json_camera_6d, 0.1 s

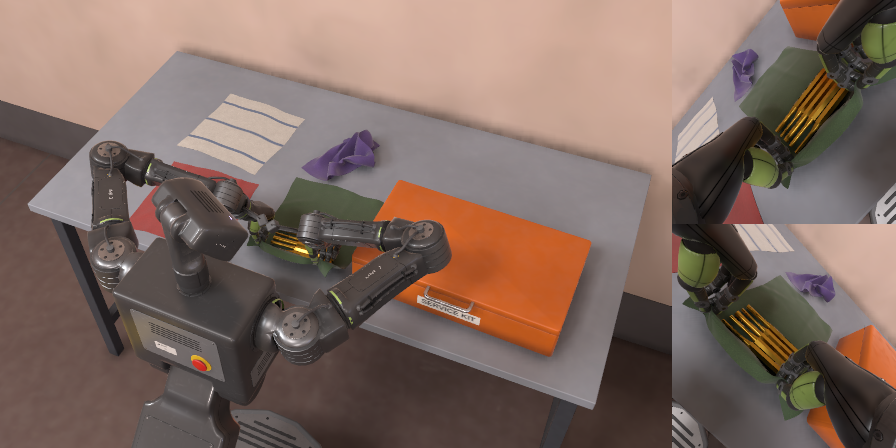R -51 93 1962, -3 76 65, 21 -63 75, 0, tips 16 48 121, 21 61 125, 4 60 124, -12 57 122, -28 59 109. L -196 38 2017, -7 75 66, -63 48 -61, 0, tips 14 -38 124, 20 -50 125, 5 -50 126, -12 -47 122, -28 -49 110. Base. Camera 1562, -2 -67 -74
{"right": {"position": [-0.051, 0.093, 1.962], "rotation": [-0.978, -0.154, 0.141, 0.207, -0.632, 0.747], "gripper": 0.000, "thumb": [0.016, 0.048, 0.121], "index": [0.021, 0.061, 0.125], "middle": [0.004, 0.060, 0.124], "ring": [-0.012, 0.057, 0.122], "little": [-0.028, 0.059, 0.109]}, "left": {"position": [-0.196, 0.038, 2.017], "rotation": [0.770, 0.462, -0.441, -0.634, 0.477, -0.609], "gripper": 0.000, "thumb": [0.014, -0.038, 0.124], "index": [0.020, -0.050, 0.125], "middle": [0.005, -0.050, 0.126], "ring": [-0.012, -0.047, 0.122], "little": [-0.028, -0.049, 0.110]}, "base": [0.000, 0.000, 0.000]}

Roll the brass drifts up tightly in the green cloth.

{"right": {"position": [-0.050, 0.091, 1.961], "rotation": [-0.978, -0.154, 0.142, 0.207, -0.627, 0.751], "gripper": 0.000, "thumb": [0.017, 0.061, 0.114], "index": [0.020, 0.048, 0.121], "middle": [0.005, 0.057, 0.123], "ring": [-0.012, 0.057, 0.122], "little": [-0.028, 0.059, 0.109]}, "left": {"position": [-0.196, 0.036, 2.016], "rotation": [0.770, 0.462, -0.440, -0.634, 0.473, -0.612], "gripper": 0.000, "thumb": [0.018, -0.064, 0.113], "index": [0.019, -0.034, 0.118], "middle": [0.005, -0.043, 0.122], "ring": [-0.012, -0.047, 0.122], "little": [-0.028, -0.050, 0.110]}, "base": [0.000, 0.000, 0.000]}
